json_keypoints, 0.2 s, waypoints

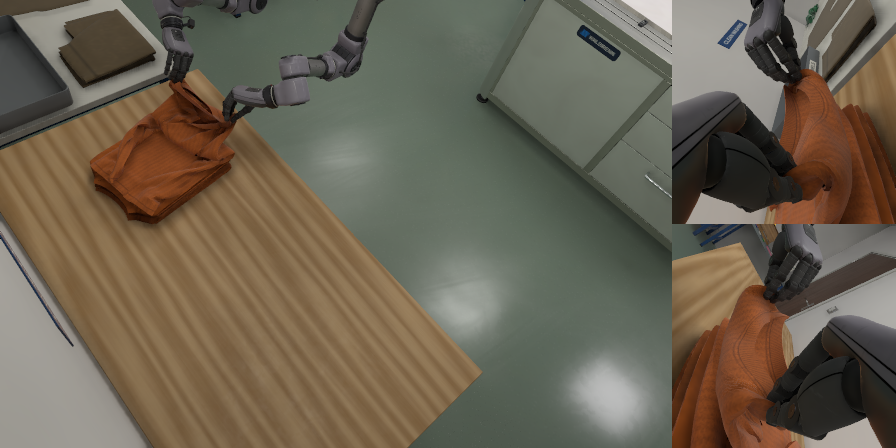R 508 -110 194, 51 22 -83, 16 93 34, 0, tips 14 38 125, 21 50 126, 5 51 127, -11 47 122, -28 49 110. L 501 108 195, 51 -21 -84, -17 93 -34, 1, tips 14 -37 126, 21 -53 126, 5 -53 128, -11 -48 122, -28 -48 109. Base. Camera 1262 896 1362, -50 -24 -84, -63 76 16
{"right": {"points": [447.1, -135.7, 293.6, 506.8, -119.1, 190.4, 510.1, -100.6, 197.2], "thumb": [14.4, 37.8, 125.4], "index": [20.7, 50.3, 125.6], "middle": [5.0, 51.1, 127.4], "ring": [-10.8, 47.3, 122.0], "little": [-28.4, 48.7, 109.6]}, "left": {"points": [440.2, 133.0, 295.0, 499.4, 117.6, 191.2, 503.0, 98.2, 198.3], "thumb": [14.4, -37.2, 126.1], "index": [20.9, -53.3, 126.5], "middle": [5.0, -53.2, 128.3], "ring": [-10.8, -48.1, 121.8], "little": [-28.3, -48.0, 109.2]}, "base": [0.0, 0.0, 0.000]}

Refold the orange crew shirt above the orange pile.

{"right": {"points": [444.8, -135.8, 292.8, 504.4, -119.3, 189.5, 507.7, -100.8, 196.3], "thumb": [18.6, 70.6, 109.9], "index": [19.8, 33.5, 117.9], "middle": [5.0, 38.3, 120.6], "ring": [-10.3, 47.3, 122.0], "little": [-28.7, 48.6, 109.6]}, "left": {"points": [437.3, 133.3, 293.9, 496.7, 117.5, 190.4, 500.1, 99.0, 197.1], "thumb": [19.3, -73.4, 110.1], "index": [19.8, -33.4, 117.9], "middle": [5.0, -38.0, 120.5], "ring": [-10.3, -47.3, 121.5], "little": [-28.1, -48.0, 109.2]}, "base": [-49.0, 0.0, 0.000]}
